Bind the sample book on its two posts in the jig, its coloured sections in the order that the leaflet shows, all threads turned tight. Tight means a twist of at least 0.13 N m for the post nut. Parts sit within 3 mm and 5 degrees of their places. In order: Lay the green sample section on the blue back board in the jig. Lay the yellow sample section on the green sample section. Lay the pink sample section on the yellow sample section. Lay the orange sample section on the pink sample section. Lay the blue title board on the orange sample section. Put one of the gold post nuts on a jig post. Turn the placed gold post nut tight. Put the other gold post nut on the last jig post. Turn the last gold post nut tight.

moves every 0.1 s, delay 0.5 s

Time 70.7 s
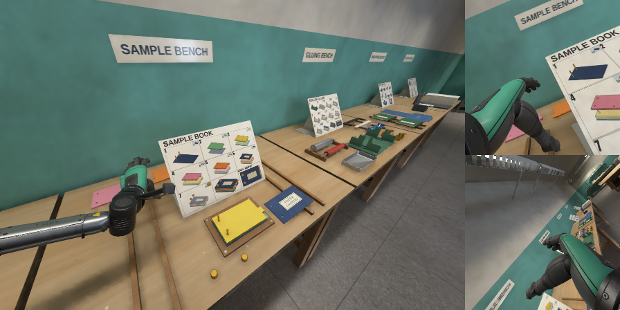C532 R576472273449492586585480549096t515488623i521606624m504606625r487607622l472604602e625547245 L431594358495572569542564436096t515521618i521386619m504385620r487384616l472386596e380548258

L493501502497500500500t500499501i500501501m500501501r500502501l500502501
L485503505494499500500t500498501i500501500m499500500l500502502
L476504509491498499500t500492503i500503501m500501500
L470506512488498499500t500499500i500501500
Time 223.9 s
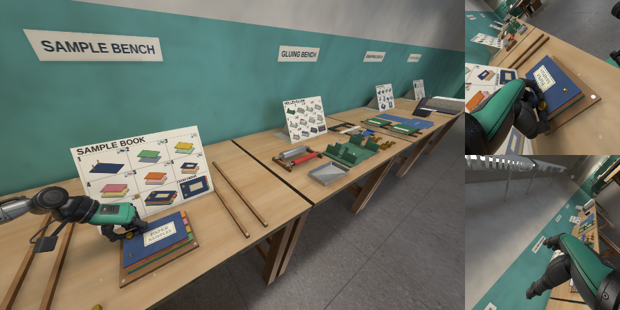C532 R576471273449492586585480549096t515488623i521606624m504606625r487607622l472604602e626546245 L423621321501600500409500458011t516471606i520435608m506455570r490458562l479460556e373544240

Lt498491496i503508496
Lt498491496i504509496
Lt497491497
Lt498490497i502510496
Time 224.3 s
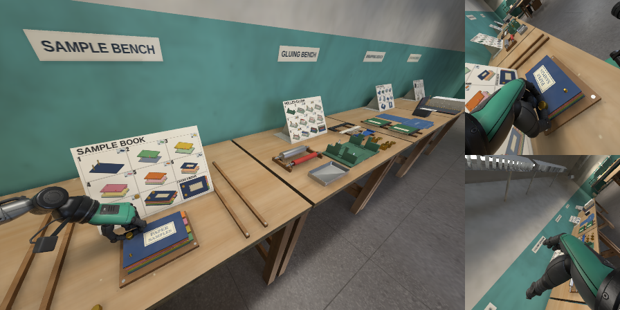C532 R576471273449492586585480549096t515488623i521606624m504606625r487607622l472604602e626546245 L423621320501600500409501458006t518469606i518439608m506455570r490458562l479460556e373544240

Lt499490497i501510496
Lt500490497
Lt498499499i502502499
Lt497502499i503499499
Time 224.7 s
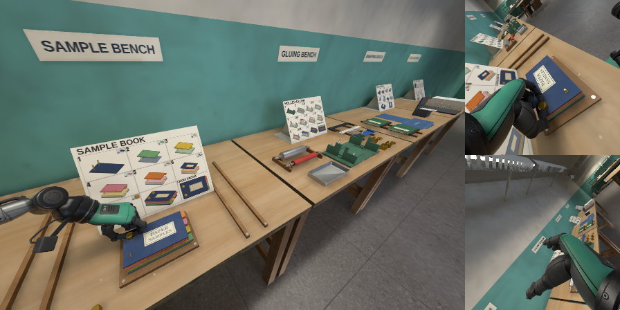C532 R576471273449492586585480549096t515488623i521606624m504606625r487607622l472604602e626546245 L423621321501600500409501458005t515468607i521439609m506455570r490458562l479460556e373544240

Lt497503499i503497499
Lt499503500i500496500
Lt504503500i495495500
Lt510503500i491496500
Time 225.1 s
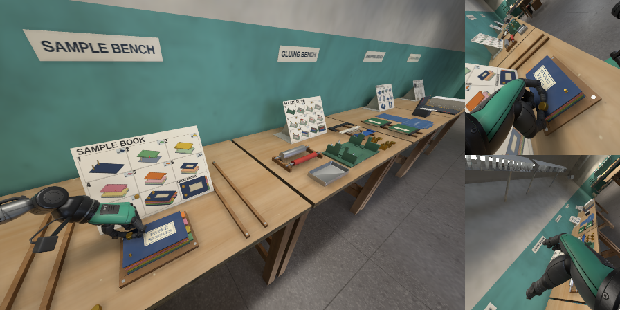C532 R576471273449492586585480549096t515488623i521606624m504606625r487607622l472604602e626546245 L423621321501600500409501458002t509466607i527441609m506455570r490458562l479460556e373544240

Lt511503500i490497500
Lt508500500i493501500
Lt504496499i497506499
Lt501492498i500510498
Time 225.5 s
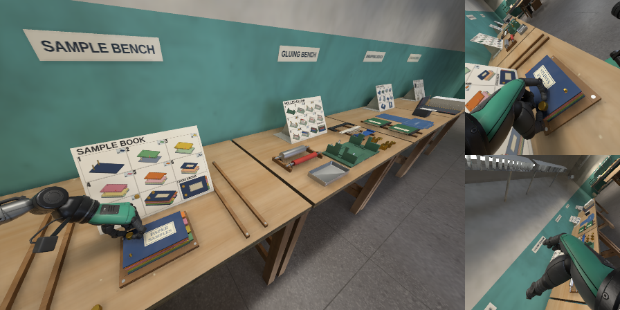C532 R576471273449492586585480549096t515488623i521606624m504606625r487607622l472604602e626546245 L423621320501600500409500458006t506468606i530439608m506455570r490458562l479460556e373544240

Lt500491497i501510497
Lt499492498
Lt498492497i502508496
Lt498492497i503508496
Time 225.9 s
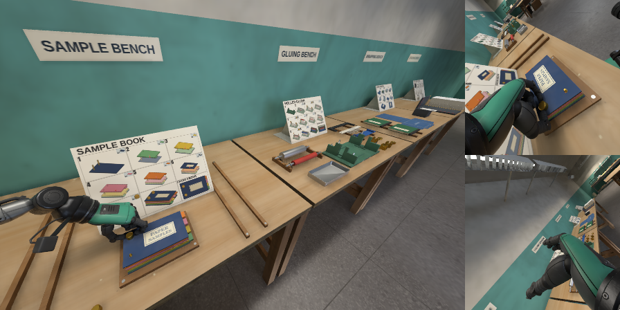C532 R576471273449492586585480549096t515488623i521606624m504606625r487607622l472604602e626546245 L423621321501600500409500458011t518471606i519435608m506455570r490458562l479460556e373544240

Lt497491496
Li503509496
Lt498490497i503510496
L500500500t498490497
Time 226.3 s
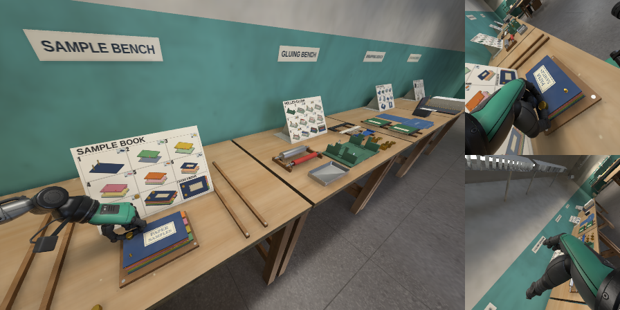C532 R576471273449492586585480549096t515488623i521606624m504606625r487607622l472604602e626546245 L423621321501600500409500458006t518468607i518439608m506455570r490458562l479460556e373544240

Lt499490497
Li498509496
Lt497501500i502500500
Lt497503500i504498500
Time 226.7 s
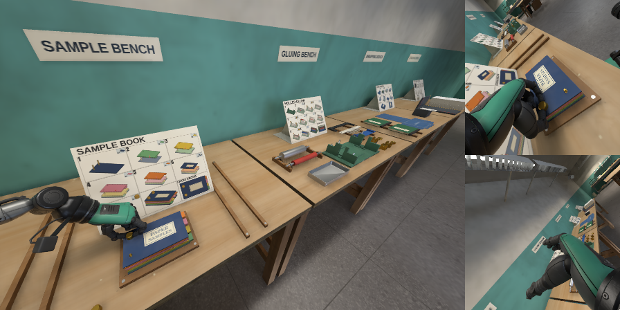C532 R576471273449492586585480549096t515488623i521606624m504606625r487607622l472604602e626546245 L423621320501600500409501458005t513468607i522439608m506455570r490458562l479460556e373544240

Li502497500
Lt503503499i498496499
Lt508503499i493495499
Lt511503500i490496500
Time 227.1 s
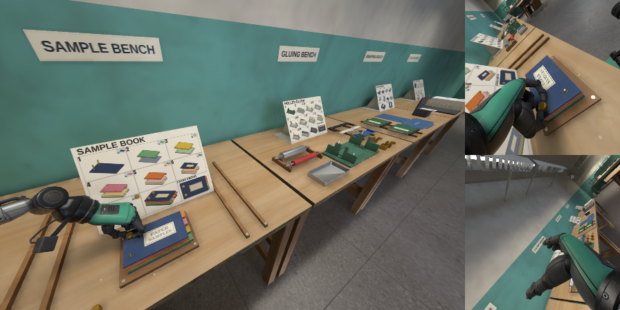C532 R576471273449492586585480549096t515488623i521606624m504606625r487607622l472604602e626546245 L423621321501600500409500458002t508465607i527441609m506455570r490458562l479460556e373544240

Lt509502500i491499500
Lt505498499i495504499
Lt502494499i499509498
Lt501490498i501510497
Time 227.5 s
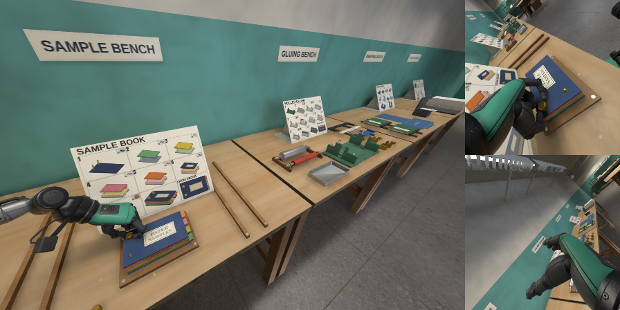C532 R576471273449492586585480549096t515488623i521606624m504606625r487607622l472604602e626546245 L423621320501600500409500458007t508469606i528438608m506455570r490458562l479460556e373544239

Lt499491498i502509497
Lt498492497
Lt498492497
Lt498492496i503509496
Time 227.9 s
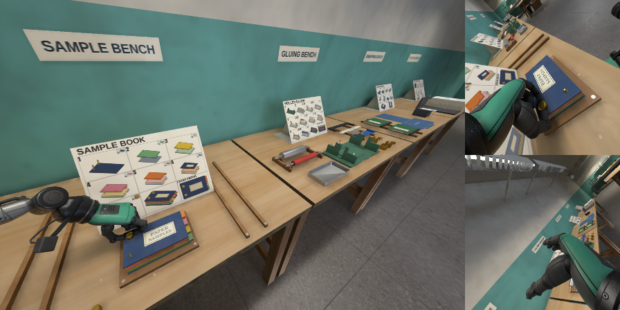C532 R576471273449492586585480549096t515488623i521606624m504606625r487607622l472604602e626546245 L423621320501600500409500458009t518470606i518437607m506455570r490458562l479460556e373544240

Lt497491496
Lt497490497i503509497
Li502510496
Lt499489497
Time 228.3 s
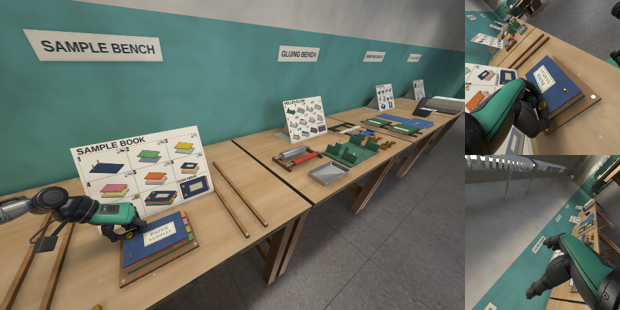C532 R576471273449492586585480549096t515488623i521606624m504606625r487607622l472604602e626546245 L423621321501600500409501458006t517468607i519439608m506455570r490458562l479460556e373544240

Li499510496
Lt498499499i502502499
Lt497502499i503499499
Lt497503499i503497499
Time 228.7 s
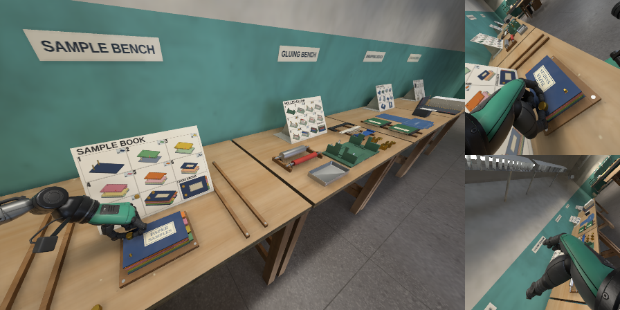C532 R576471273449492586585480549096t515488623i521606624m504606625r487607622l472604602e626546245 L423621320501600500409501458005t512467607i523439609m506455570r490458562l479460556e373544240

Lt500503500i499496500
Lt506504500i494495500
Lt510503500i490496500
Lt511503500i490497500
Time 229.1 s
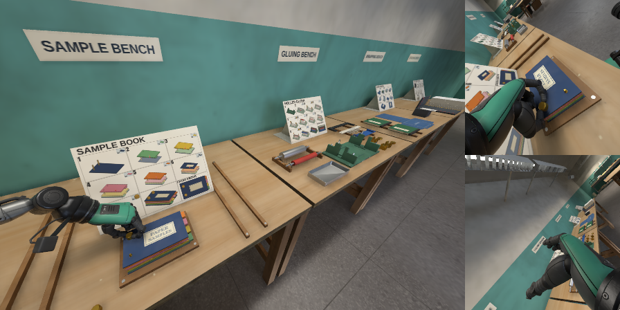C532 R576471273449492586585480549096t515488623i521606624m504606625r487607622l472604602e626546245 L423621320501600500409500458002t508466607i528442608m506455570r490458562l479460556e373544240

Lt507499500i494501500
Lt503495499i498506499
Lt501491498i501511498
Lt499491498i502510497
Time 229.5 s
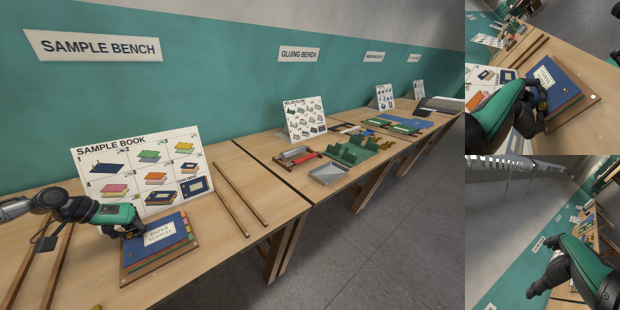C532 R576471273449492586585480549096t515488623i521606624m504606625r487607622l472604602e626546245 L423621320501600500409500458009t510470606i526436608m506455570r490458562l479460556e373544240

hold
Lt498492497
Li502509496
Lt498491496i503509496
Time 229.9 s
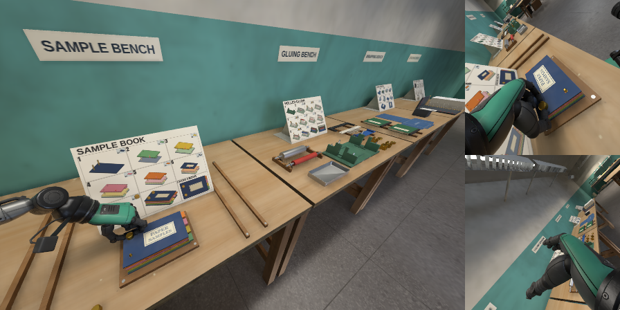C532 R576471273449492586585480549096t515488623i521606624m504606625r487607622l472604602e626546245 L423621320501600500409500458008t518469606i518438608m506455570r490458562l479460556e373544240

Lt498491496
Lt498490496i502510496
Lt499490497i501510496
Lt500490497
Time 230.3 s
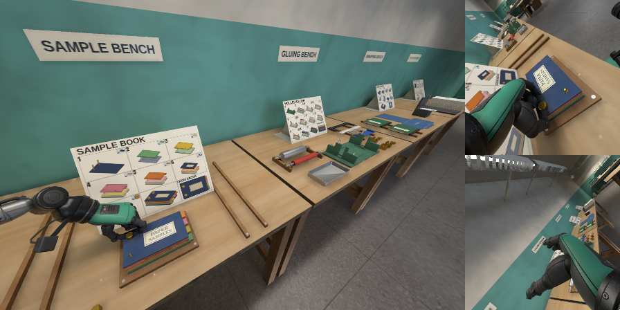C532 R576471273449492586585480549096t515488623i521606624m504606625r487607622l472604602e626546245 L423621321501600500409500458006t516468607i519439608m506455570r490458562l479460556e373544240

Lt497498500i502502499
Lt497501499i503500499
Lt496503499i503498499
Lt499503500i501497500
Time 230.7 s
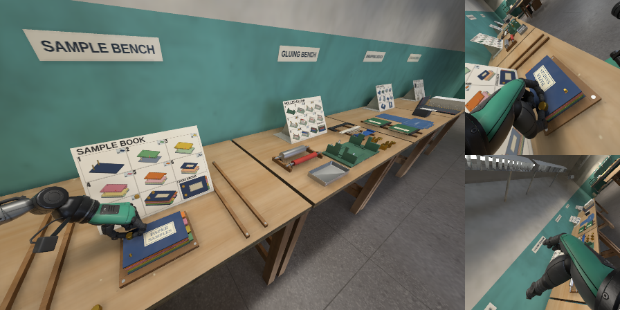C532 R576471273449492586585480549096t515488623i521606624m504606625r487607622l472604602e626546245 L423621321501600500409501458004t511467607i524440609m506455570r490458562l479460556e373544240

Lt504503500i496495500
Lt510503500i492495500
Lt511503500i490496500
Lt508501500i492500500
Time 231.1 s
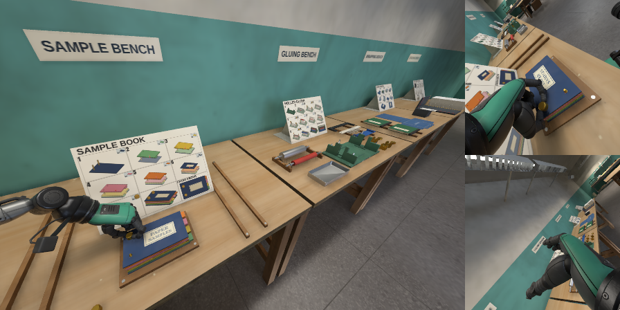C532 R576471273449492586585480549096t515488623i521606624m504606625r487607622l472604602e626546245 L423621320501600500409500458003t507466607i529441608m506455570r490458562l479460556e373544240

Lt504497499i496505499
Lt502493498i500509498
Lt501490497i501510497
Lt499492498i502509497
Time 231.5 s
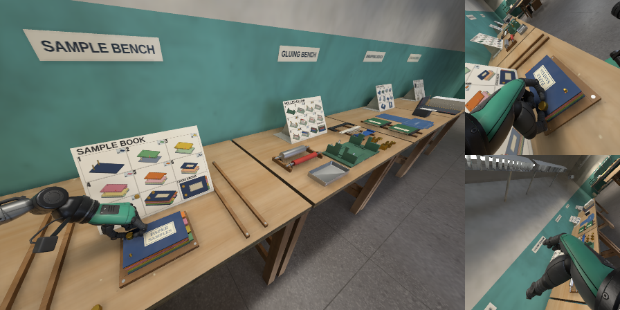C532 R576471273449492586585480549096t515488623i521606624m504606625r487607622l472604602e626546245 L423621320501600500409500458009t513470606i524435608m506455570r490458562l479460556e373544240

Lt498492498
Lt498492497
Lt498491496i503509496
Lt497491496
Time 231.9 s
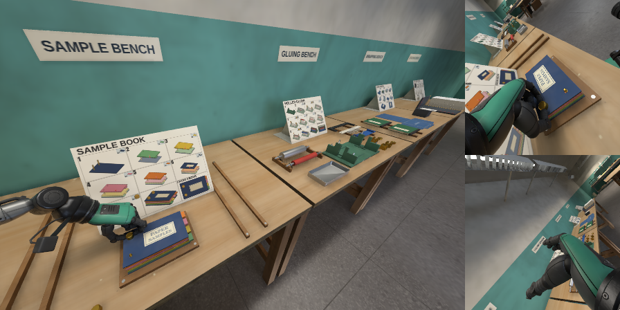C532 R576471273449492586585480549096t515488623i521606624m504606625r487607622l472604602e626546245 L423621320501600500409500458007t518469606i518439608m506455570r490458562l479460556e373544240

Lt497490497i503510496
hold
Lt499490497i500510496
hold
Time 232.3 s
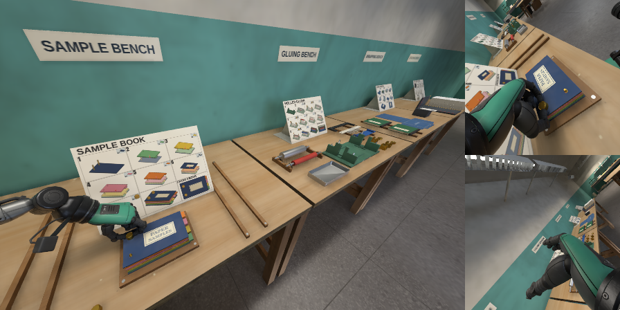C532 R576471273449492586585480549096t515488623i521606624m504606625r487607622l472604602e626546245 L423621321501600500409501458006t516468607i519439608m506455570r490458562l479460556e373544240

Lt498500499i503501499
Lt497502499i504498499
Li503497499
Lt501503500i498496500
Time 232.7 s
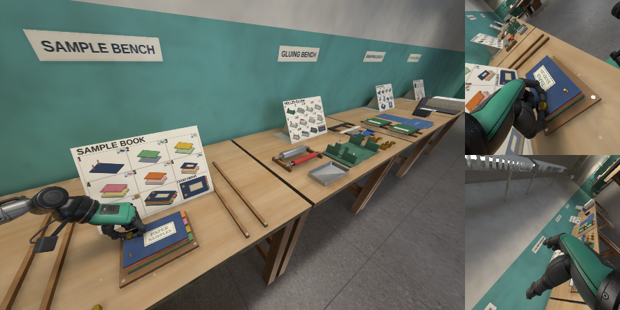C532 R576471273449492586585480549096t515488623i521606624m504606625r487607622l472604602e626546245 L423621320501600500409500458004t510467607i525440609m506455570r490458562l479460556e373544240

Lt507503500i494496500
Lt511503500i490496500
Lt510502500i491498500
Lt506499499i495502499
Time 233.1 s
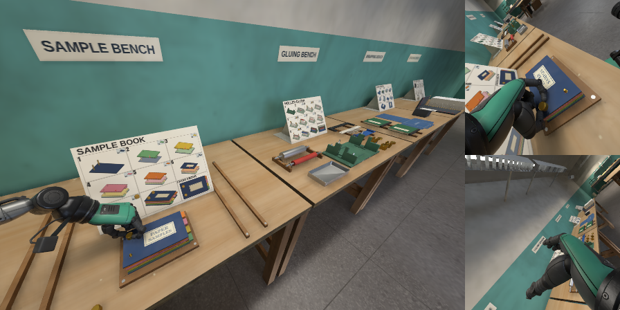C532 R576471273449492586585480549096t515488623i521606624m504606625r487607622l472604602e626546245 L423621320500600500409500458004t507467606i529440608m506455570r490458562l479460556e373544240

Lt502495499i498507498
Lt501491498i501511497
Lt499491498
Li502508497
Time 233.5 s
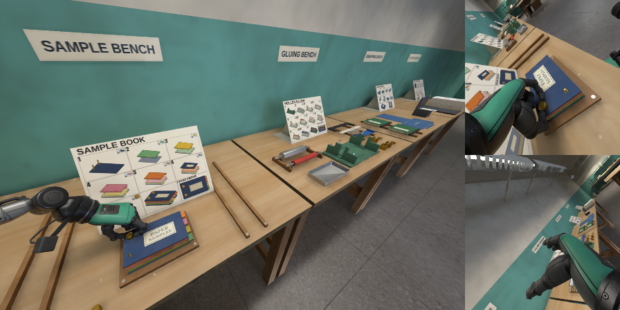C532 R576471273449492586585480549096t515488623i521606624m504606625r487607622l472604602e626546245 L423621321501600500409500458010t515470606i522435608m506455570r490458562l479460556e373544240

Lt498492497i502508497
Lt498492496i503509496
Lt498491496
Lt498491497i503509496
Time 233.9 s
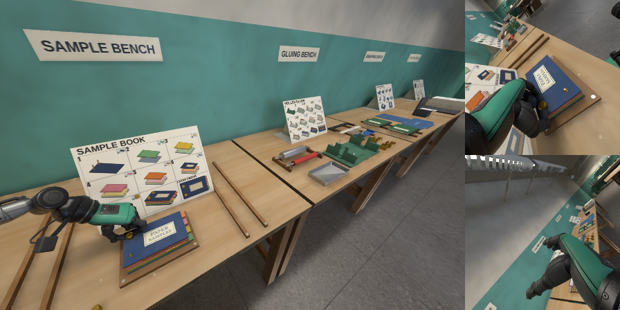C532 R576471273449492586585480549096t515488623i521606624m504606625r487607622l472604602e626546245 L423621321501600500409501458006t518469606i518439608m506455570r490458562l479460556e373544240

Lt498490497i501510496
Lt499490497i501510496
Lt500490497
Lt498499500i502502500
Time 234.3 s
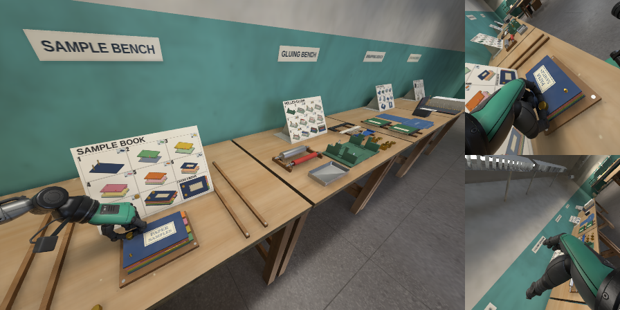C532 R576471273449492586585480549096t515488623i521606624m504606625r487607622l472604602e626546245 L423621321501600500409501458006t515468607i521439608m506455570r490458562l479460556e373544240

Lt497502500i503499500
Lt497503500i503497500
Lt499503499i500496499
Lt505503499i496495499
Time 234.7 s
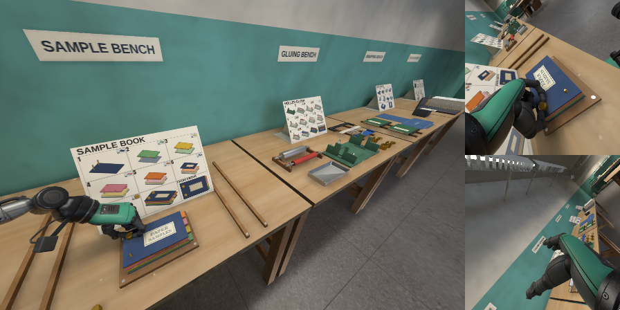C532 R576471273449492586585480549096t515488623i521606624m504606625r487607622l472604602e626546245 L423621321501600500409501458003t510466607i526441608m506455570r490458562l479460556e373544240

Lt510503500i491496500
Lt511502500i490497500
Lt508500500i493501500
L500500500t503496499i497505499
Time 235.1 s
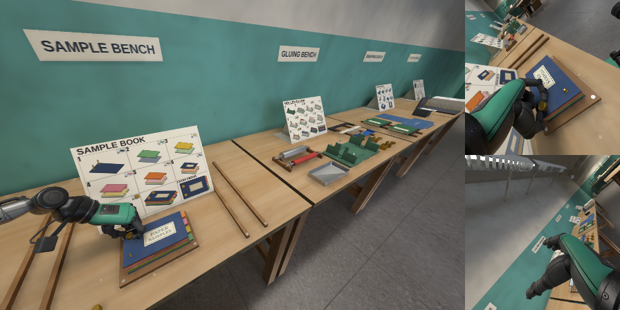C532 R576471273449492586585480549096t515488623i521606624m504606625r487607622l472604602e626546245 L423621320501600500409500458005t506468607i530440608m506455570r490458562l479460556e373544240

Lt501492498i500510498
Lt500491497i501510497
Lt499492498
Lt498492497i502508496
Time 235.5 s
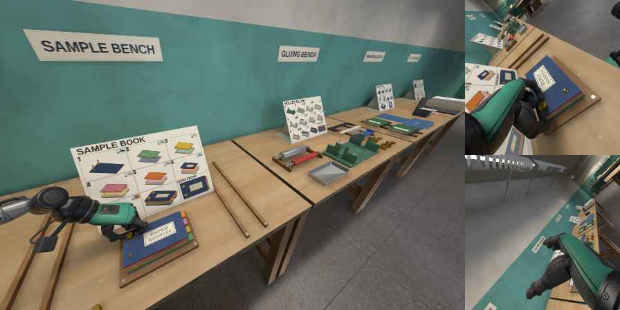C532 R576471273449492586585480549096t515488623i521606624m504606625r487607622l472604602e626546245 L423621320501600500409500458011t517471607i520435608m506455570r490458562l479460556e373544240

Lt498492497i503508496
Lt497491496i503509496
Li503509496
Lt497490496i502510496
Li502510496
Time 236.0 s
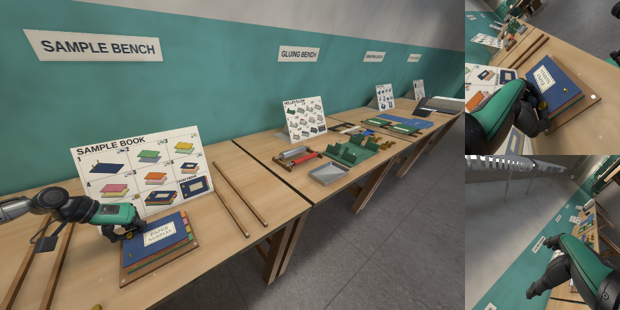C532 R576471273449492586585480549096t515488623i521606624m504606625r487607622l472604602e626546245 L423621321501600500409501458006t518468607i518439608m506455570r490458562l479460556e373544240

Lt499490497i500510496
Lt501490497
Lt497500500i502500500
Lt497502500i504498500
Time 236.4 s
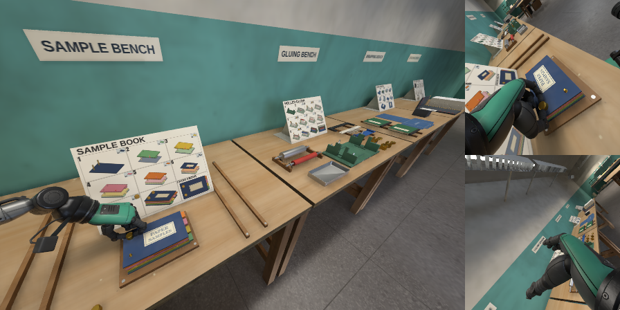C532 R576471273449492586585480549096t515488623i521606624m504606625r487607622l472604602e626546245 L423621320501600500409501458005t514468607i522439608m506455570r490458562l479460556e373544240

Lt498503500i502497500
Lt503504500i498496500
Lt508504500i492495500
Lt511503500i490496500
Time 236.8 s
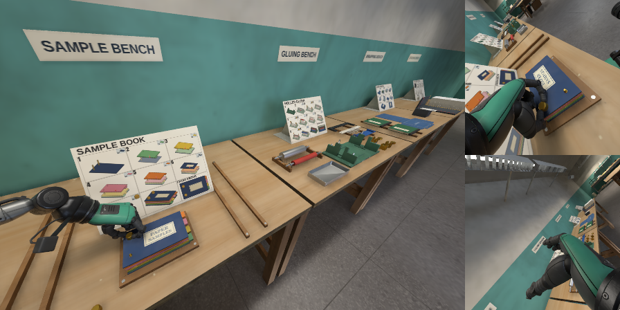C532 R576471273449492586585480549096t515488623i521606624m504606625r487607622l472604602e626546245 L423621320501600500409500458002t509466607i527441608m506455570r490458562l479460556e373544240

Lt509501499i491499499
Lt505498499i496504499
Lt502494498i499508497
Lt501491498i501510497
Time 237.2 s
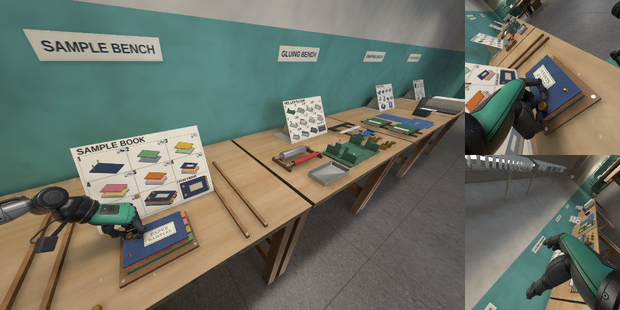C532 R576471273449492586585480549096t515488623i521606624m504606625r487607622l472604602e626546245 L423621320501600500409500458006t507468607i529438608m506455570r490458562l479460556e373544240

Lt499491498i501509497
Lt498492498i502508497
Lt498492497
Lt498492496i503509496
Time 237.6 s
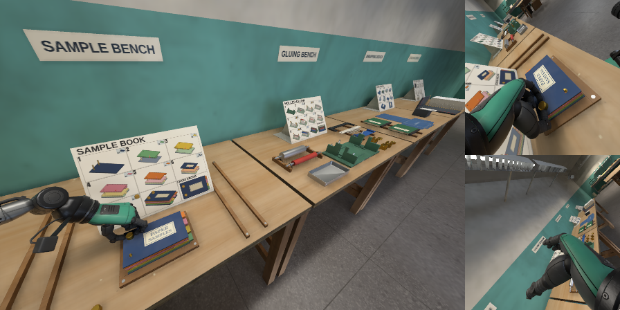C532 R576471273449492586585480549096t515488623i521606624m504606625r487607622l472604602e626546245 L423621321501600500409500458010t518470606i518436608m506455570r490458562l479460556e373544240

Lt498491496i503509496
Lt497491497i503510496
Lt498490497i502510496
Lt499490497i501510496
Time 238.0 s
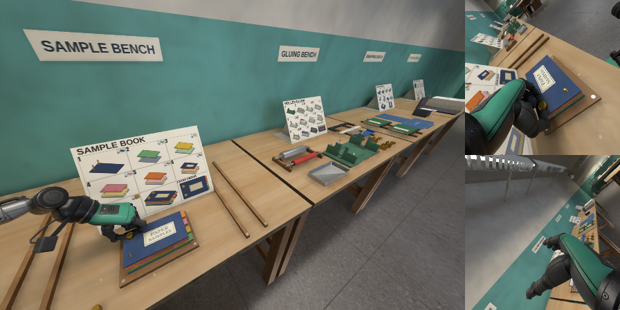C532 R576471273449492586585480549096t515488623i521606624m504606625r487607622l472604602e626546245 L423621321501600500409500458006t517468607i518439608m506455570r490458562l479460556e373544240

Lt500490497
Lt498499500i502502500
Lt496502500i503499500
Li503497499
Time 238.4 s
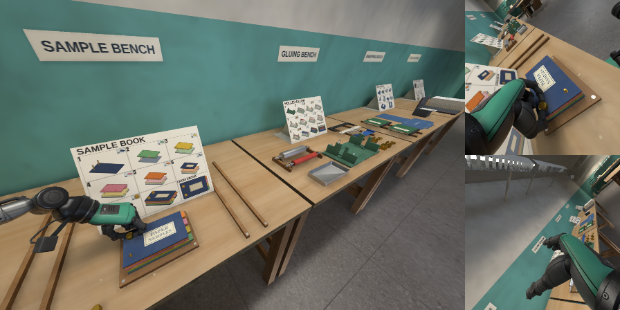C532 R576471273449492586585480549096t515488623i521606624m504606625r487607622l472604602e626546245 L423621321501600500409501458005t512467607i523439608m506455570r490458562l479460556e373544240

Lt501503499i500496499
Lt507504499i495495499
Lt511504499i491496500
Lt510503500i490497500
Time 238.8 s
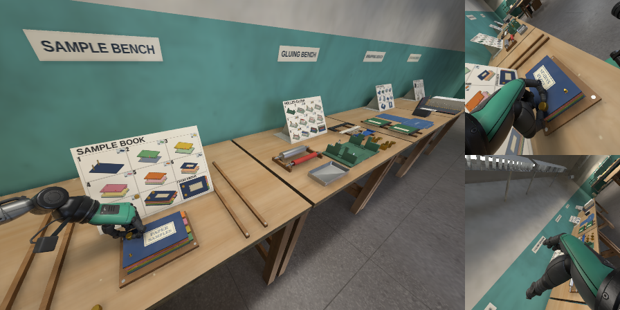C532 R576471273449492586585480549096t515488623i521606624m504606625r487607622l472604602e626546245 L423621320501600500409500458002t508466607i527441609m506455570r490458562l479460556e373544240

Lt506499500i493501500
Lt503495499i498506499
Lt501491498i500511498
Lt499491498i501510497
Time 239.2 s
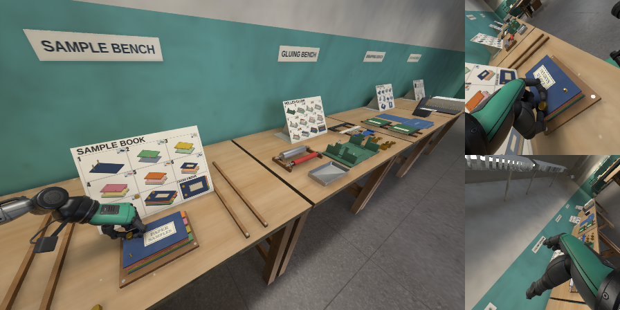C532 R576471273449492586585480549096t515488623i521606624m504606625r487607622l472604602e626546245 L423621320501600500409500458008t510469606i526436608m506455570r490458562l479460556e373544240

hold
Lt498492497i502508496
Li503509497
Lt498491496i504509496
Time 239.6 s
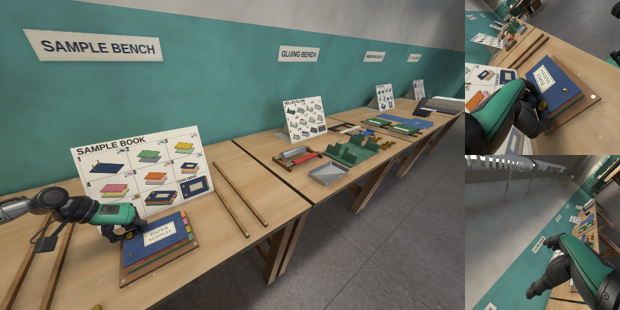C532 R576471273449492586585480549096t515488623i521606624m504606625r487607622l472604602e626546245 L423621320501600500409500458008t518469606i518438607m506455570r490458562l479460556e373544240

Lt498491496
Lt498490497i502510496
Lt499490497i501510496
Lt500490497
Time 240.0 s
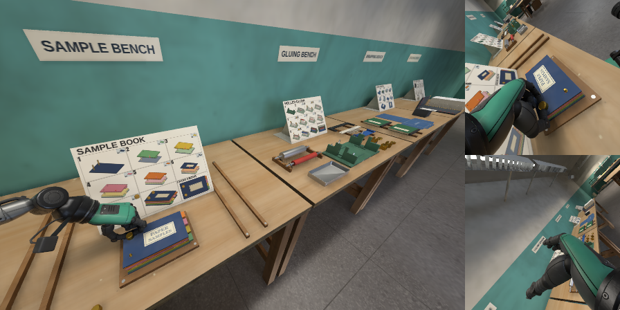C532 R576471273449492586585480549096t515488623i521606624m504606625r487607622l472604602e626546245 L423621321501600500409501458006t516468607i518439608m506455570r490458562l479460556e373544240

Lt498498499i502502499
Lt497501499i502499499
Lt496503500i503498500
Lt499503500i501497500
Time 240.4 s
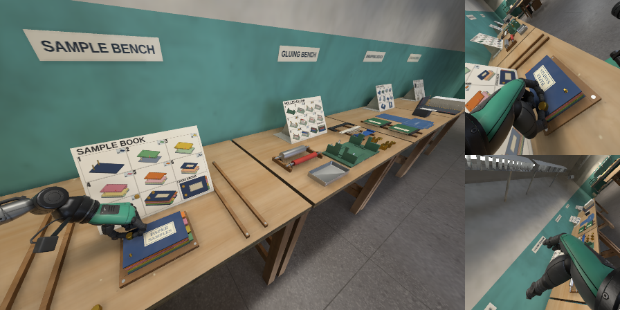C532 R576471273449492586585480549096t515488623i521606624m504606625r487607622l472604602e626546245 L423621321501600500409500458004t511467607i524440609m506455570r490458562l479460556e373544240

Lt504503500i497496500
Lt509503500i492495500
Lt511503500i490496500
Lt508501500i492500500
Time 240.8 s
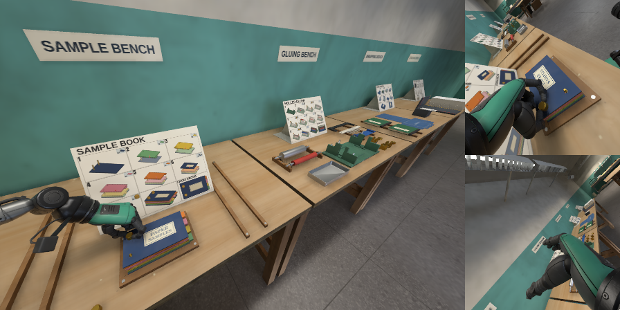C532 R576471273449492586585480549096t515488623i521606624m504606625r487607622l472604602e626546245 L423621320501600500409500458003t507466606i528440608m506455570r490458562l479460556e373544240

Lt505497499i496505499
Lt502493498i500509497
Lt501490498i501510497
Lt499492498
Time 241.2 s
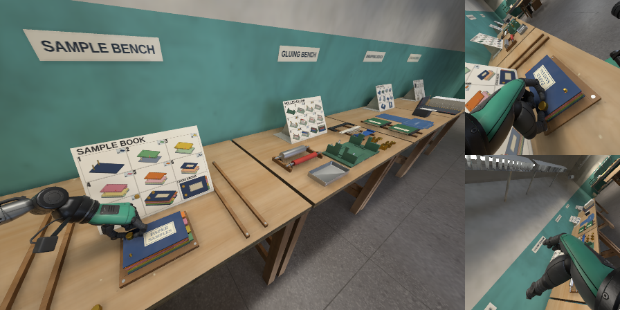C532 R576471273449492586585480549096t515488623i521606624m504606625r487607622l472604602e626546245 L423621320501600500409500458009t512470606i524435608m506455570r490458562l479460556e373544240

Lt498492498i502508497
hold
Lt497492496i503509496
Lt498491496i503509496
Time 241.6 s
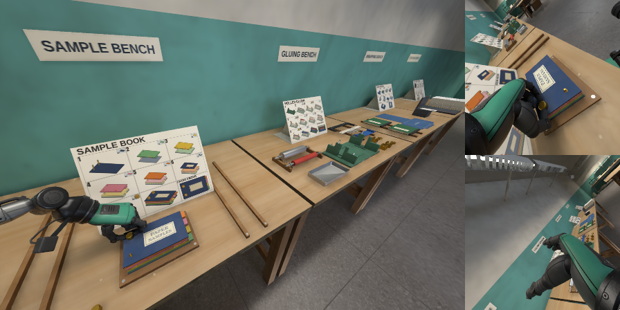C532 R576471273449492586585480549096t515488623i521606624m504606625r487607622l472604602e626546245 L423621320501600500409500458006t518469606i518439608m506455570r490458562l479460556e373544240

Lt498490496i503510496
Lt498490497
Lt499490497i500510496
hold
Lt497500499i502501499
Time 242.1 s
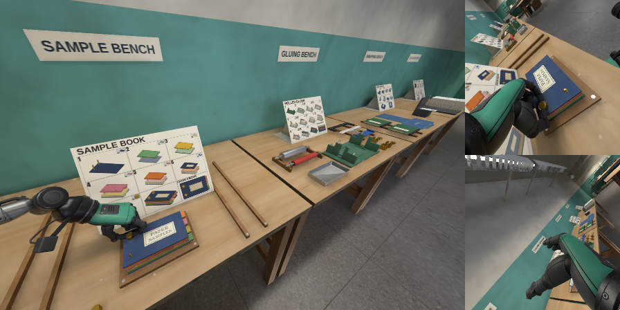C532 R576471273449492586585480549096t515488623i521606624m504606625r487607622l472604602e626546245 L423621321501600500409501458006t516468607i520439608m506455570r490458562l479460556e373544240

Lt496502499i503498499
Lt497503499
Lt502503500i499496500
Lt508504500i494495500
